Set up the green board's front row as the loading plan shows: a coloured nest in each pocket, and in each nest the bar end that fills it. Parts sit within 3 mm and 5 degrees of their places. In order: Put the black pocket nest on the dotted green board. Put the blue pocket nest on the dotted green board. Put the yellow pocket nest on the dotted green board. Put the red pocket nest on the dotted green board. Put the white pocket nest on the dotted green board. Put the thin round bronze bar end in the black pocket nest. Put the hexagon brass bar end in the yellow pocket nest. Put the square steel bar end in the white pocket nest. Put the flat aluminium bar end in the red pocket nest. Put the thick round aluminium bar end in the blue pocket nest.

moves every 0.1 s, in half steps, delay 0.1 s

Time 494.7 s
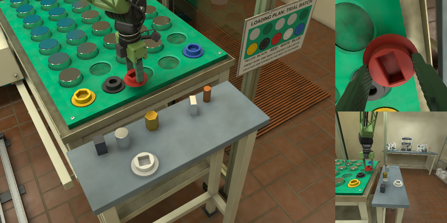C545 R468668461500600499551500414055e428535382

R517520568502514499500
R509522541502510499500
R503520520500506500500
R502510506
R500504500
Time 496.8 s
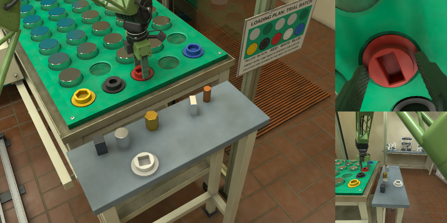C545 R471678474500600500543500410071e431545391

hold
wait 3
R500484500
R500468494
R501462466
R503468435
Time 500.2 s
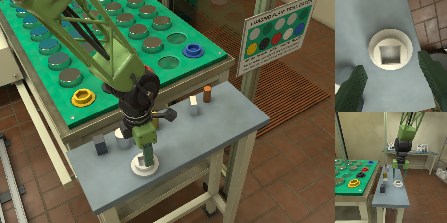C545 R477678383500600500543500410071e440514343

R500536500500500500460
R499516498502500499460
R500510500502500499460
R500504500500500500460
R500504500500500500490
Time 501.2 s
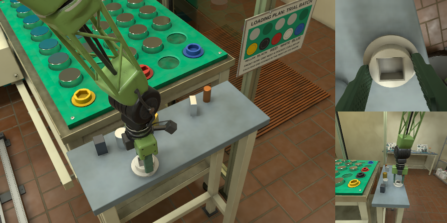C545 R477685383500600500542500409055e443517346

hold
R500488500
R499470504
R503442520500498500500
R507424542
R512432567500496500500
R516452589500494500500
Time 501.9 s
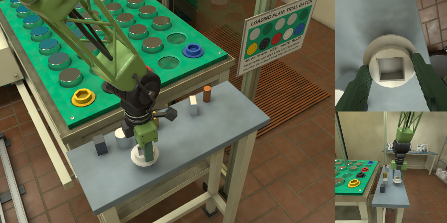C545 R478672389500600500544500410055e435512342

R518476605500492500500
R519490609500492500500
R520498611500492500500
R521502613502490499500
R520500611502488499500
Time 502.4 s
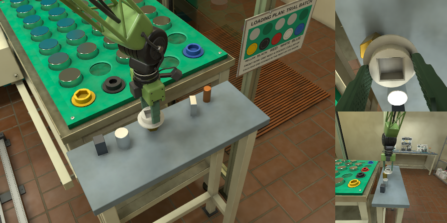C545 R483667417500600499550499413055e436520357

R520500611502488499500
R520502611500490500500
R519500609500488500500
R520500611502488499500
R520500611502490499500
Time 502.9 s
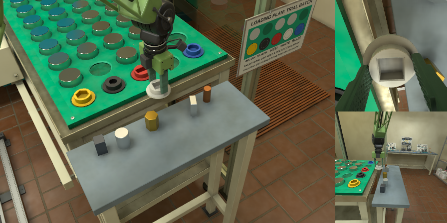C545 R487667447500600499559499420055e439533374

R520502611502490499500
R519504609502490499500
R519506607502490499500
R518510605502492499500
R516516589500494500500
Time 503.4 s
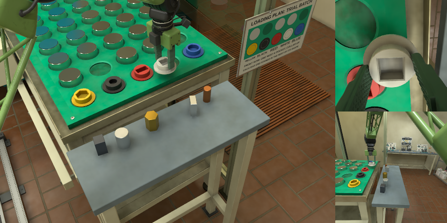C545 R492668477500600500567500425055e442551391

R515520569500494500500
R507520542502496499500
R503518520502498499500
R502510506
hold
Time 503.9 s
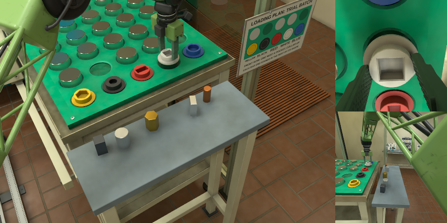C545 R494672490500600500569500428055e444560398

hold
hold
R500504500500498500500
R498510499
R498516499
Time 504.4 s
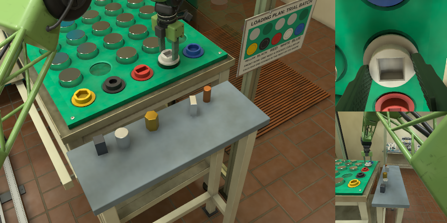C545 R494673490500600500570500428055e444561398

R500520500
R502518501
R500512500
hold
hold
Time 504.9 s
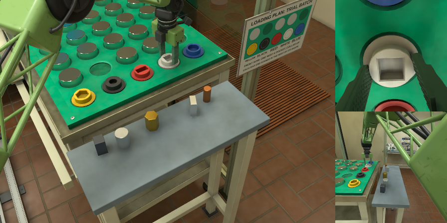C545 R494678490500600500570500428055e444562399

hold
R500500500500500500516
hold
hold
hold
hold
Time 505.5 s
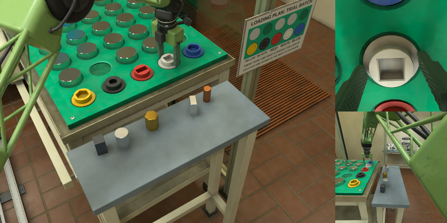C545 R494678490500600500570500428071e444562399

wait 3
R500486500
R503472495
R519466472
R538474448500500500476
R553482427
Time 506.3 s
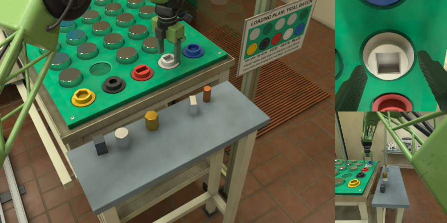C545 R497672486500600500570500429070e446557395

R560486417
R562492410
R564496410
R562494410
R560494415
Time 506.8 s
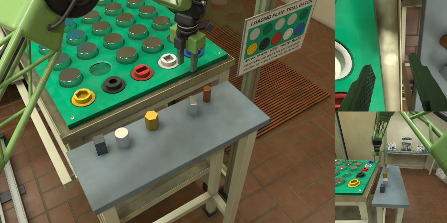C545 R514670463500600500570500428047e455549380

R553496427
R542498441
R528498459
R516500477
R508500490
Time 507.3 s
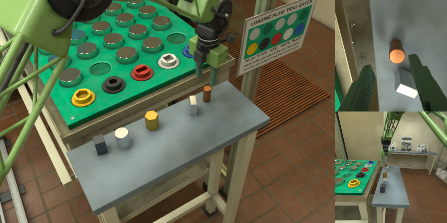C545 R525669447500600500570500428047e460546372

hold
hold
hold
R500510500
R500522500
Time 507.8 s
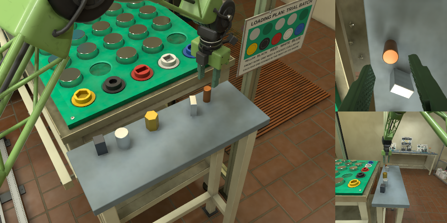C545 R526669447500600500570500428047e461546372

R500540500
R500548500
R500538500
R500522500500500500460
R500510500500500500460
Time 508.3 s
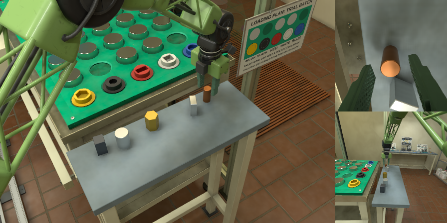C545 R526678447500600500570500428047e463550375

R500508500500500500460
R500504500500500500462
hold
hold
hold
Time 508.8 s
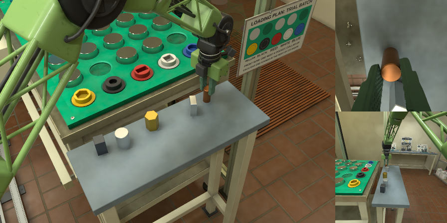C545 R526680447500600500570500428024e463550375

hold
R498486501
R490468503
R462450506
R433442512
R409450517
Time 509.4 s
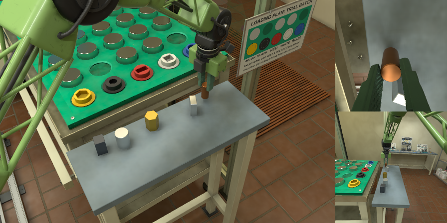C545 R520673447500600500570500428024e457544373

R397464518
R391478519
R389482520
R387488521
R387490519
